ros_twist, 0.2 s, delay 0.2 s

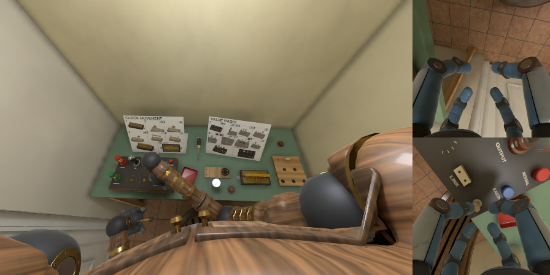R 383 179 144, 0 0 -100, 5 -100 0, 43, tips 0 -31 179, 31 0 179, 0 31 179, -31 0 179. L 213 392 34, 15 16 -98, -72 -66 -22, 59, tips 0 40 179, 39 0 179, 0 -39 179, -39 0 179. Base. Camera 100 -9 991, 53 -10 -84, -19 -98 0

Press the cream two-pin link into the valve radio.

right_twist: {linear: {x: 0.000, y: 0.002, z: -0.001}, angular: {x: 0.00, y: 0.00, z: 0.00}}
right_gripper: {position: 0.042}
right_thumb: {thumb_x: 0.000, thumb_y: 0.000, thumb_z: 0.000}
right_index: {index_x: 0.000, index_y: 0.000, index_z: 0.000}
right_middle: {middle_x: 0.000, middle_y: 0.000, middle_z: 0.000}
right_ring: {ring_x: 0.000, ring_y: 0.000, ring_z: 0.000}
left_twist: {linear: {x: 0.000, y: 0.002, z: -0.001}, angular: {x: 0.00, y: 0.00, z: 0.00}}
left_gripper: {position: 0.060}
left_thumb: {thumb_x: 0.000, thumb_y: 0.000, thumb_z: 0.000}
left_index: {index_x: 0.000, index_y: 0.000, index_z: 0.000}
left_middle: {middle_x: 0.000, middle_y: 0.000, middle_z: 0.000}
left_ring: {ring_x: 0.000, ring_y: 0.000, ring_z: 0.000}
cmd_vel: {linear: {x: 0.000, y: 0.000}, angular: {z: 0.00}}
